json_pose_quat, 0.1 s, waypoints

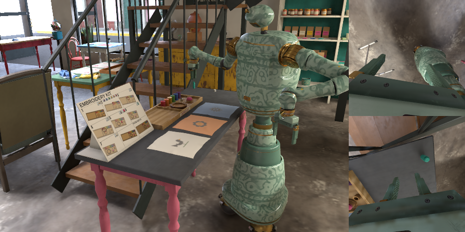R 83 -722 951, 1 0 -100, -84 -55 0, 42. L 259 402 891, 0 0 -100, 0 -100 0, 110. Base. Camera 1385 1355 1520, -45 -83 -35, -88 48 -2
{"right": {"position": [0.083, -0.722, 0.951], "rotation": [0.000, -0.880, 0.474, -0.004], "gripper": 0.042}, "left": {"position": [0.259, 0.402, 0.891], "rotation": [0.000, 1.000, 0.000, 0.000], "gripper": 0.110}, "base": [0.000, 0.000, 0.000]}

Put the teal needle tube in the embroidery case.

{"right": {"position": [0.045, -0.772, 0.947], "rotation": [-0.003, -0.879, 0.477, -0.005]}, "base": [0.000, 0.001, 0.000]}
